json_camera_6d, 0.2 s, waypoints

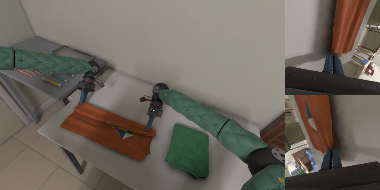R 31 176 781, -31 95 6, 21 1 98, 4. L -357 43 863, -31 95 6, -21 0 -98, 4. Base. Camera 711, 9 -69 -71
{"right": {"position": [0.031, 0.176, 0.781], "rotation": [-0.925, -0.320, 0.205, 0.214, 0.007, 0.977], "gripper": 0.004}, "left": {"position": [-0.357, 0.043, 0.863], "rotation": [0.928, 0.315, -0.199, -0.209, -0.002, -0.978], "gripper": 0.004}, "base": [0.000, 0.000, 0.000]}

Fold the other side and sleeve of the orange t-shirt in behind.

{"right": {"position": [0.031, 0.176, 0.783], "rotation": [-0.925, -0.320, 0.205, 0.214, 0.007, 0.977], "gripper": 0.004}, "left": {"position": [-0.357, 0.043, 0.865], "rotation": [0.928, 0.315, -0.197, -0.208, 0.000, -0.978], "gripper": 0.000}, "base": [0.000, 0.000, 0.000]}
